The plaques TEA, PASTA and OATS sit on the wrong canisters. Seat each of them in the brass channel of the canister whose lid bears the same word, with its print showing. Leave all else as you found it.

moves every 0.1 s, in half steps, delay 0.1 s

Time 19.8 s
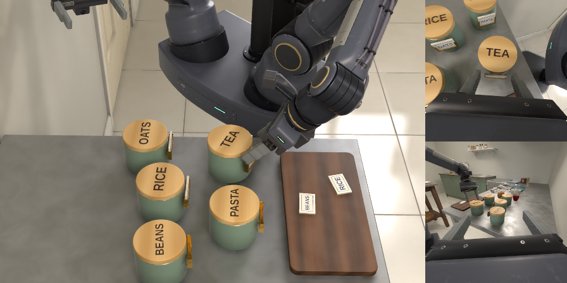C542 R441675542547511412413490452110e452620642 L520703478446580525542500591064e581625530

L442454516498478488500
L413482524498472484500
L403498526496470482500
L407500525496470482500
L416502522496472486500
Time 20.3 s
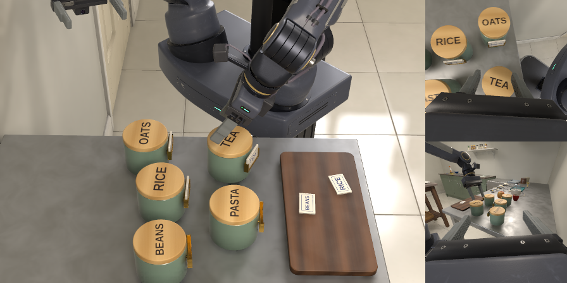C542 R441675543547511412413490452110e452620642 L500697484454588511519498598064e572620536

L424504519496476488500
L433510515497480490500
L445518514497484492500
L463520511497490496500
L483512506
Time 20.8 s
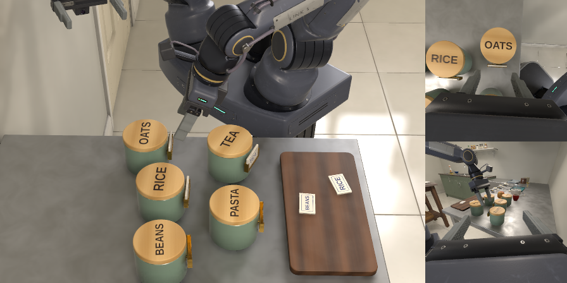C542 R441675542547511412413490452110e452620642 L484701487461592502503500600064e575627520

L496502503500498500500
hold
hold
L494514503
L488528504500498500500
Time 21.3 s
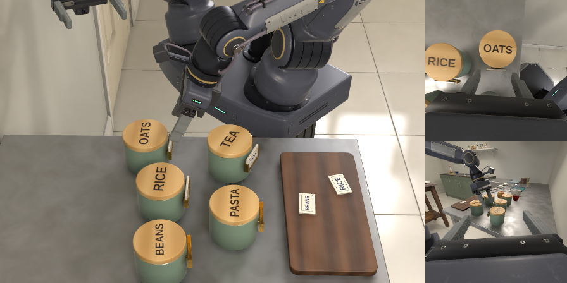C542 R441675543547511412413490452110e452620642 L483702487461592501502500600064e575627518

L486534504
L490530503498498500500
L496526503
L500520502
L502512502
